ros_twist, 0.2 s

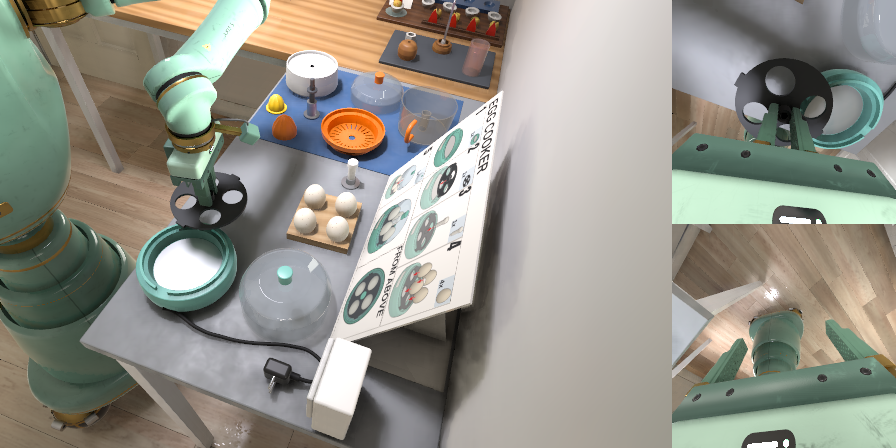R 385 -143 956, 0 0 -100, 0 -100 0, 110. L 357 295 964, -1 0 -100, 65 -76 -1, 18. Base. Camera 850 106 1517, -43 45 -78, 66 74 7

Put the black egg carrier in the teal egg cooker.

right_twist: {linear: {x: 0.000, y: 0.000, z: 0.000}, angular: {x: 0.00, y: 0.00, z: 0.00}}
right_gripper: {position: 0.110}
left_twist: {linear: {x: 0.083, y: -0.114, z: 0.041}, angular: {x: 0.02, y: 0.03, z: 0.67}}
left_gripper: {position: 0.000}
cmd_vel: {linear: {x: 0.000, y: 0.000}, angular: {z: 0.00}}
